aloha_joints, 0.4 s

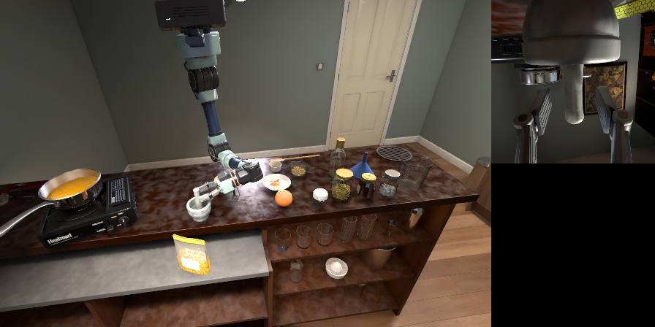R joints -26 8 95 -79 -109 -99, 385 -49 1166, 17 -95 -25, 99 17 0, 51. Torso joints 577. Base. Camera 1199 73 1786, -85 7 -52, 11 99 -5
[-0.461, 0.133, 1.666, -1.376, -1.903, -1.726, 0.53, 0.577, 0.000, 0.000, 0.000]

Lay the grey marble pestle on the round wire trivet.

[-0.420, 0.118, 1.664, -1.363, -1.858, -1.718, 0.50, 0.577, 0.000, 0.000, 0.000]
